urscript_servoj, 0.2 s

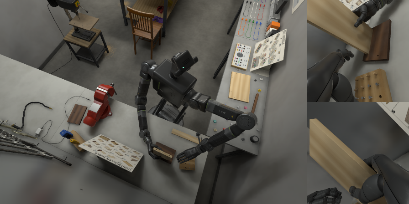R joints 30 -5 -55 63 157 -28 -51, 422 254 126, -28 95 13, 94 24 25, 29, tips 16 27 124, 20 73 125, 5 69 125, -12 67 120, -27 70 109. L joints 11 117 -56 128 116 5 -46, 302 417 99, 22 13 -97, -81 58 -11, 96, tips 15 30 112, 21 -124 112, 4 -124 113, -13 -125 109, -29 -121 89. Torso joints 376. Base. Camera 545 297 1380, -30 -27 -91, -65 76 -1
servoj([0.5251, -0.0819, -0.9521, 1.0959, 2.7431, -0.4873, -0.8935]) # right
rq_move(179) # right
set_thumb([0.016, 0.027, 0.124]) # right
set_index([0.020, 0.073, 0.125]) # right
set_middle([0.005, 0.069, 0.125]) # right
set_ring([-0.012, 0.067, 0.120]) # right
set_little([-0.027, 0.070, 0.109]) # right
servoj([0.1948, 2.0335, -0.9825, 2.2408, 2.0237, 0.0922, -0.8072]) # left
rq_move(0) # left
set_thumb([0.015, 0.030, 0.112]) # left
set_index([0.021, -0.124, 0.112]) # left
set_middle([0.004, -0.124, 0.113]) # left
set_ring([-0.013, -0.125, 0.109]) # left
set_little([-0.029, -0.121, 0.089]) # left
set_torso([0.376])
set_base([0.000, 0.000, 0.0000])

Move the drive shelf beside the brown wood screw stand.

rq_move(180) # right
set_thumb([0.015, 0.026, 0.124]) # right
set_index([0.021, 0.070, 0.125]) # right
set_middle([0.004, 0.068, 0.125]) # right
set_ring([-0.012, 0.068, 0.120]) # right
set_index([0.021, -0.123, 0.112]) # left
set_ring([-0.012, -0.125, 0.109]) # left
set_little([-0.029, -0.121, 0.088]) # left
set_base([0.000, 0.000, -0.0002])
